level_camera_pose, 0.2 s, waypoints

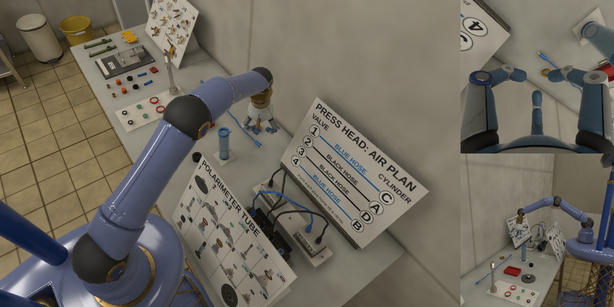R 115 804 707, 12 98 16, -75 -2 66, 38, tips 0 -27 133, 23 14 132, -24 13 133. Base. Camera 982, 0 81 59, 100 0 0
R529701427512598516425498566038t500500500i500500500m500500500 B500500500

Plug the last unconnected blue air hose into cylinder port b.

R530712434511598516418500557039
